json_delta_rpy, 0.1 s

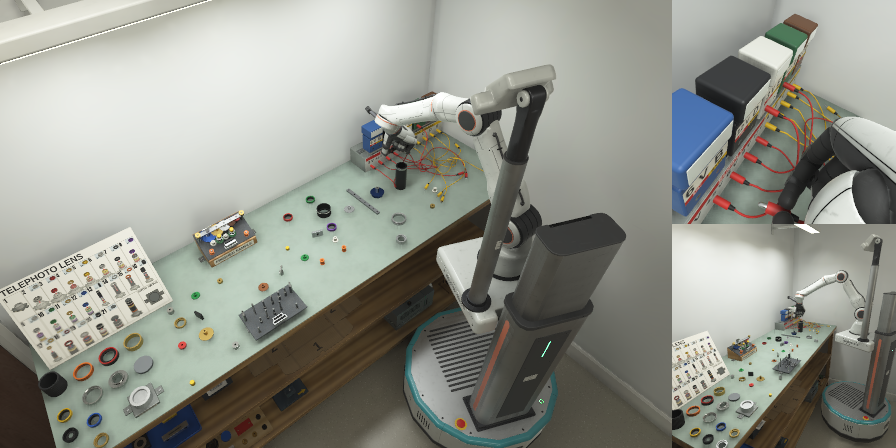R 702 184 951, 17 23 -96, 43 -89 -13, 0, tips 24 53 154, 26 78 156, 9 64 88, -15 61 79, -31 60 72. Base. Camera -741 688 2110, 69 -11 -72, -23 -97 -7

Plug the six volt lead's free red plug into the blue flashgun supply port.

{"arm": {"position": {"x": 2.6, "y": 6.6, "z": -8.1}, "rotation": {"roll": 0.2, "pitch": -0.5, "yaw": -0.5}}}
